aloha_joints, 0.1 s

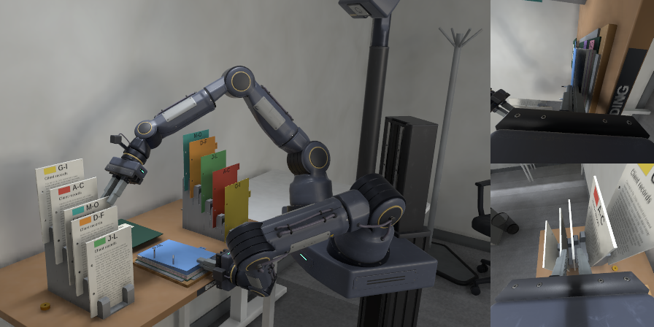R joints -9 44 -15 76 40 32 107, 690 -141 275, 55 44 -71, 62 -79 -1, 18. L joints 7 102 19 102 134 72 -136, 420 -157 44, 63 -78 -5, -3 4 -100, 0. Torso joints 576. Base. Camera 718 1175 746, -29 -92 -27, -95 29 4
[0.126, 1.775, 0.334, 1.787, 2.345, 1.256, -2.365, 0.00, -0.149, 0.768, -0.267, 1.325, 0.702, 0.559, 1.872, 0.16, 0.576, 0.000, 0.000, 0.000]

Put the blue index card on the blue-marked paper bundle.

[0.125, 1.775, 0.336, 1.787, 2.348, 1.255, -2.366, 0.13, -0.149, 0.766, -0.266, 1.329, 0.702, 0.559, 1.872, 0.00, 0.576, 0.000, 0.000, 0.000]
